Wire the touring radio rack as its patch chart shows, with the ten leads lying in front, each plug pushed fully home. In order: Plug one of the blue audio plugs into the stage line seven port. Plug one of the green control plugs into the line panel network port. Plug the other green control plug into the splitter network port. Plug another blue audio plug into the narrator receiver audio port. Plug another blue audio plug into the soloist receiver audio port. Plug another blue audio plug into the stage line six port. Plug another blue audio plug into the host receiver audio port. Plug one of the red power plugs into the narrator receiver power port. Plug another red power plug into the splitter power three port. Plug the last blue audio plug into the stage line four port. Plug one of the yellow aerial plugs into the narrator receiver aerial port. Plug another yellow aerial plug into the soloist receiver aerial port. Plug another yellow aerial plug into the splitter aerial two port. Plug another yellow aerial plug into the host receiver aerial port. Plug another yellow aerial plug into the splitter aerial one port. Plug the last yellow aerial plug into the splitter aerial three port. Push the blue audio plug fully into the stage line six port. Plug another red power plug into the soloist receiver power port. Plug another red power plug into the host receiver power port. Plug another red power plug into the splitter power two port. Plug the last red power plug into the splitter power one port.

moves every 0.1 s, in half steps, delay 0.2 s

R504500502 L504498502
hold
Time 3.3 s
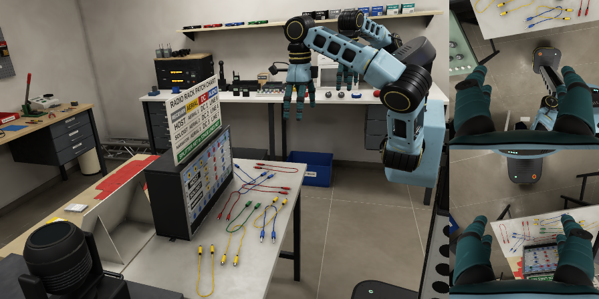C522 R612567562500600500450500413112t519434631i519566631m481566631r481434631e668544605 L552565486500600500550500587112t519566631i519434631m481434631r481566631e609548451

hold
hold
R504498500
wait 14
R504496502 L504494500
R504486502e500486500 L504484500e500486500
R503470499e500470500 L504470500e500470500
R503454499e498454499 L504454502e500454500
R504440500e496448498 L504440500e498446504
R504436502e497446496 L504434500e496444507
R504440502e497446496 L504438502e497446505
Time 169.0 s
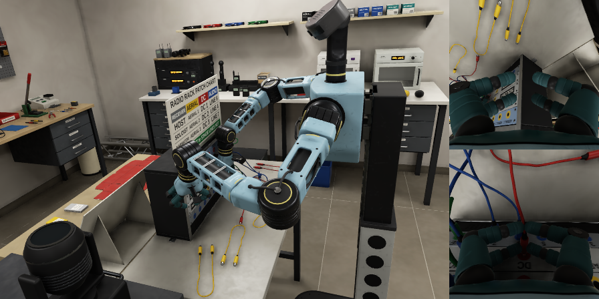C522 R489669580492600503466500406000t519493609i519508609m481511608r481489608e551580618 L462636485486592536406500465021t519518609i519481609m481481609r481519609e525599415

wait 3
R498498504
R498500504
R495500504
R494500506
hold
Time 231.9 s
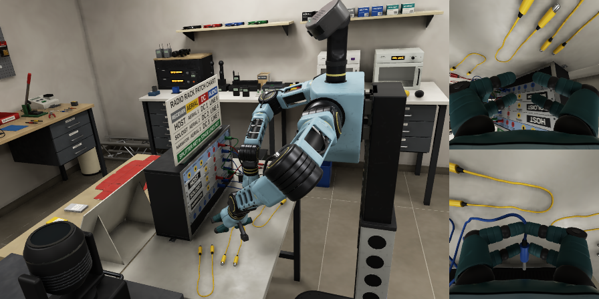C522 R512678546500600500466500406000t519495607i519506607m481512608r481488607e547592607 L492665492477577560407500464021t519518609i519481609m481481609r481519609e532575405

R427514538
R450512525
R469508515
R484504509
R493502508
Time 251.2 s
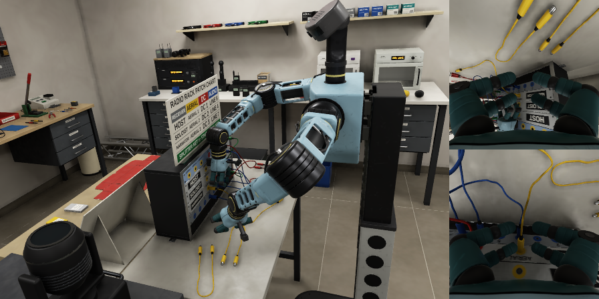C522 R488659553499600500479500402020t519482609i519518609m481518609r481482609e542581603 L492662488478577559406500465021t519518609i519481609m481481609r481519609e534569404

R554480427501422498500 L504418400488506498500
R544494428501416498500 L504408393489508496500
R538516430501406498500 L506408401491508495500
R534534430498396499500e485516448 L506414421495508497500
R531548426498388499500 L506412451496506498500
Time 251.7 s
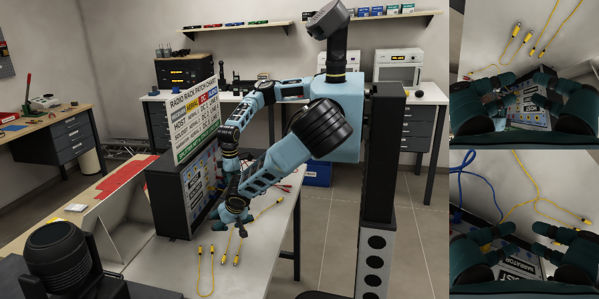C522 R499656538500600501536501407020t519482609i519518609m481518609r481482609e540579598 L493645466482583553405499469021t519518609i519481609m481481609r481519609e550549404

R527550426500386500500 L503406474
R523546428499396502500 L502412492e552482505
R519544435499410502500 L503428499e539494503
R512550440499436502500 L504456502
R503556445499460502500
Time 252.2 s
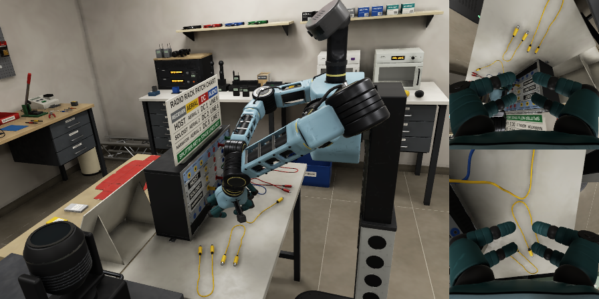C522 R504666522500600500591500460020t519482609i519518609m481518609r481482609e538584585 L493627460484584552404499471021t519518609i519481609m481481609r481519609e564542405

R497554455
R496544466
R499528481
R501512494499500502500
hold
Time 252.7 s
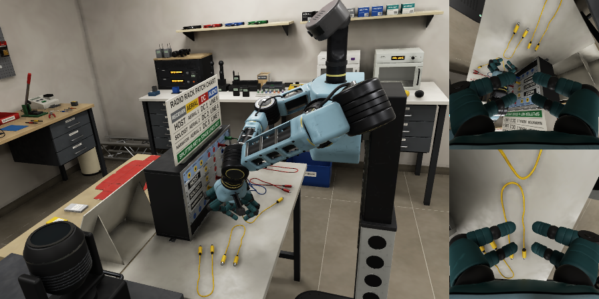C522 R504676513500600500597500477020t519482609i519518609m481518609r481482609e539592574 L493624459484584552404500472021t519518609i519481609m481481609r481519609e565543405

hold
hold
hold
hold
B500501500
B501507500
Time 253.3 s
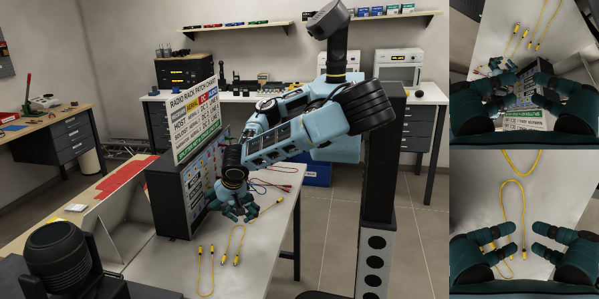C522 R504677512500600500597500477020t519482609i519518609m481518609r481482609e539592574 L493624460484584552404500472021t519518609i519481609m481481609r481519609e565543405

B503518501
B506530501
B508540501
B509546501
B509548502
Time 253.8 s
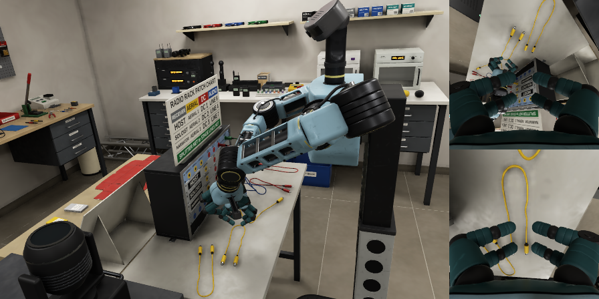C522 R498677503500600500597500477020t519482609i519518609m481518609r481482609e533592564 L488624450484584552404499472021t519518609i519481609m481481609r481519609e559543395

B508546502
B507540501
B506530501
B504518501
hold
